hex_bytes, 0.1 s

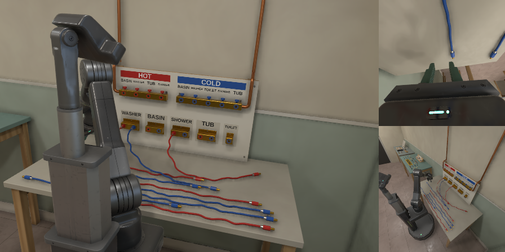R -526 613 1348, -46 87 19, -37 1 -93, 36. Base. Camera 1531, 2 34 94, 100 -6 0

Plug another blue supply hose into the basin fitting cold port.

7E286488D7BA7FD797ACF800800800
